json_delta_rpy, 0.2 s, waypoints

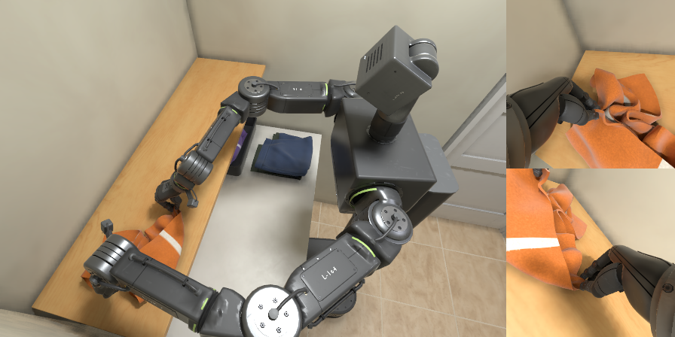R 607 114 443, 4 1 -100, 99 13 4, 0, tips 13 27 105, 21 40 105, 6 39 106, -9 35 47, -18 35 43. L 667 312 485, -3 -41 -91, -78 -56 28, 0, tips 11 -33 105, 20 -39 104, 5 -39 105, -8 -35 48, -18 -34 43. Base. Camera 315 460 1134, 7 -59 -81, -100 -8 -3

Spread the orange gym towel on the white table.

{"right": {"position": {"x": -4.3, "y": -12.9, "z": 21.2}, "rotation": {"roll": 0.3, "pitch": -2.8, "yaw": -2.0}, "thumb": {"thumb_x": 5.9, "thumb_y": 43.8, "thumb_z": -27.1}, "index": {"index_x": -9.7, "index_y": -20.4, "index_z": -12.1}, "middle": {"middle_x": -4.4, "middle_y": -20.7, "middle_z": -15.4}, "ring": {"ring_x": -0.2, "ring_y": 0.2, "ring_z": -0.2}, "little": {"little_x": 0.6, "little_y": -0.7, "little_z": 0.8}}, "left": {"position": {"x": -0.1, "y": -7.6, "z": 17.6}, "rotation": {"roll": 5.7, "pitch": -4.0, "yaw": -6.5}, "thumb": {"thumb_x": 8.0, "thumb_y": -41.5, "thumb_z": -28.3}, "index": {"index_x": -8.2, "index_y": 19.5, "index_z": -11.2}, "middle": {"middle_x": -2.9, "middle_y": 20.4, "middle_z": -14.8}, "ring": {"ring_x": 0.0, "ring_y": -1.0, "ring_z": -1.0}, "little": {"little_x": 0.4, "little_y": 0.4, "little_z": 0.2}}, "base": {"forward": -0.5, "left": -0.3, "turn_left": 0.0}}
